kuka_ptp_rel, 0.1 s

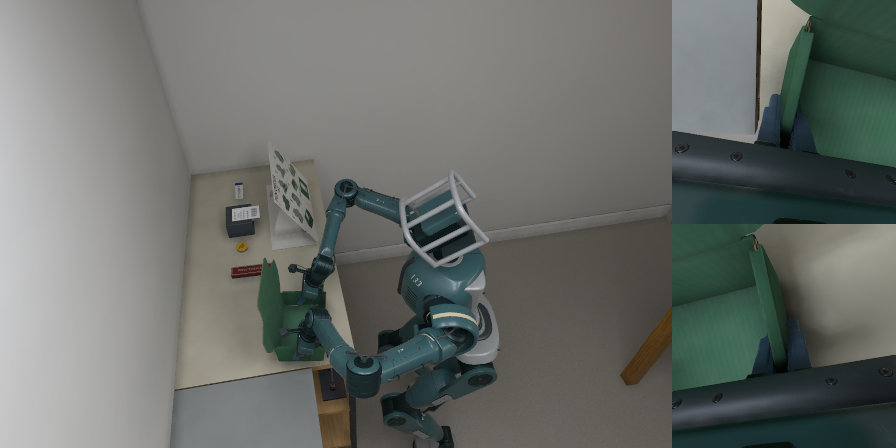R joints 99 28 -108 107 -113 69 86, 506 -76 27, 44 2 -90, 0 -100 -2, 9. L joints 113 36 -122 110 -102 62 78, 503 154 43, 39 3 -92, 1 -100 -3, 8. Torso joints 297. Base. Camera 314 993 1464, 3 -71 -70, -100 -1 -4

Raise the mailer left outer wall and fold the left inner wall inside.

R: GRIP(0.0)
L: GRIP(0.2)
